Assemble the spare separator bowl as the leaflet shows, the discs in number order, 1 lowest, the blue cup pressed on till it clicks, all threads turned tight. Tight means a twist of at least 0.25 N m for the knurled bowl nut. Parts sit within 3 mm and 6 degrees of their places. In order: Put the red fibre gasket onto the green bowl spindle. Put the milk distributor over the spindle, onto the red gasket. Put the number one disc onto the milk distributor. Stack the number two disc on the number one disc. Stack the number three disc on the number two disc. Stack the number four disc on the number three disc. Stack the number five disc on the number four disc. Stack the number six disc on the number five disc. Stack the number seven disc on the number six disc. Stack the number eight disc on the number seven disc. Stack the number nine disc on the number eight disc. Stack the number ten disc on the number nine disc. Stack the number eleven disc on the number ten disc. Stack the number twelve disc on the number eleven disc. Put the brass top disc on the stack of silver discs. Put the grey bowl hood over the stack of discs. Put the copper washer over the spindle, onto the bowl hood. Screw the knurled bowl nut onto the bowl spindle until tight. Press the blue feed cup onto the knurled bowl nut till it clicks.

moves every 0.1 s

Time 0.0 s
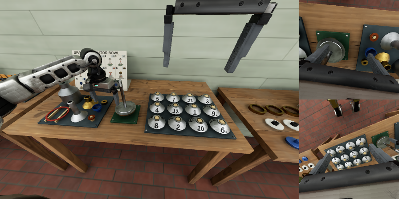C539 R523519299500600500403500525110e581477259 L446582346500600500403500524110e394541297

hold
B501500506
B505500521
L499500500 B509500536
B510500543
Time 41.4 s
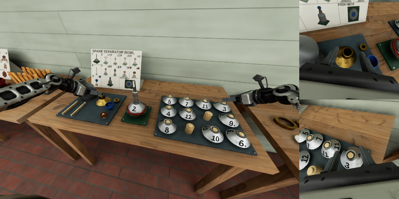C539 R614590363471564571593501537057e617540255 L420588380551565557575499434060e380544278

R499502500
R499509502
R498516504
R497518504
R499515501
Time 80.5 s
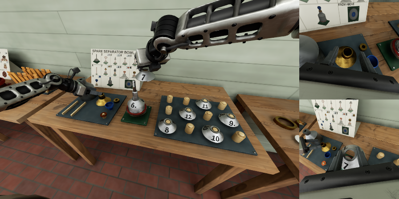C539 R492542358472564571593500537038e566492279 L420588380551565557575499434060e380544278

R460511489
R476519494e477503504
R491520498
R499513499
hold
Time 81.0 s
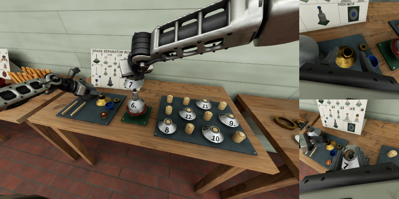C539 R480550355471564571593500537038e556493281 L420588380551565557575499434060e380544278

hold
hold
R501511500
R501522500
R501530500
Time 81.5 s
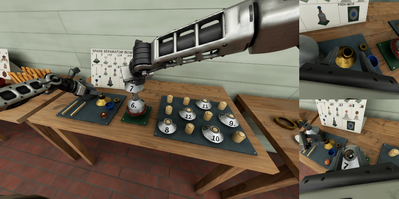C539 R481556355472564571593500537038e556495282 L420588380551565557575499434060e380544278

R500533500
R500528499
R500521499
R500517500e496506503
R500517500e496507503
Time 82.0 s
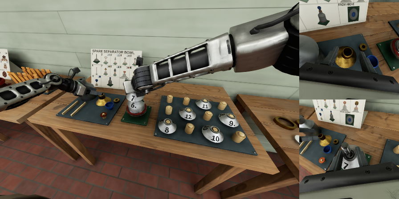C539 R481569355471564571593500537038e554502285 L420588380551565557575499434060e380544278

R500519500
R500523500
R500520500
R500514500
hold
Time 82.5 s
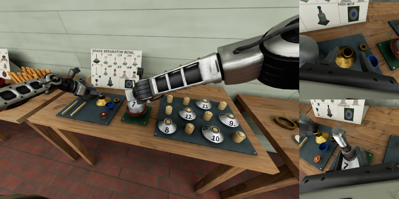C539 R481578355471564571593500537038e554509288 L420588380551565557575499434060e380544278

hold
hold
R500501500500500500520
hold
hold
hold
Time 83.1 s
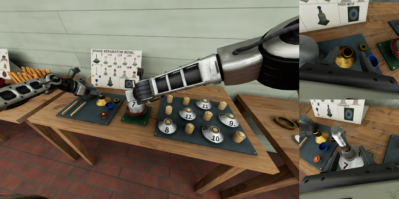C539 R481578355471564571593500537058e554509288 L420588380551565557575499434060e380544278

R503498494
R507494484
R514492474e516484494
R522493466
R531500466
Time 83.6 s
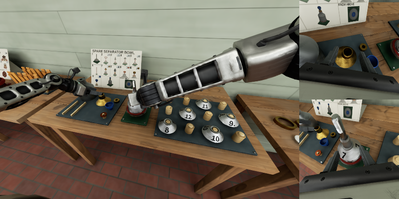C539 R487576345471564571593500538058e561504286 L420588380551565557575499434060e380544278

R540510474e538499493
R546518481e541505492
R547521483e542511491
R546521483499500500500e546520489
R544519484e552532485
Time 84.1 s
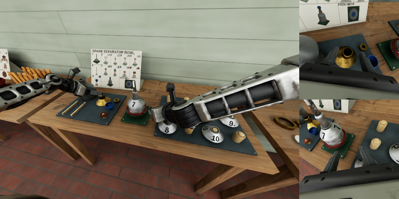C539 R510584333471564571593500538058e584508280 L420589380551565557575499434060e380544278

R538517487e549535482
R529513490e535529483
R517507494e521518488
R507503498
hold
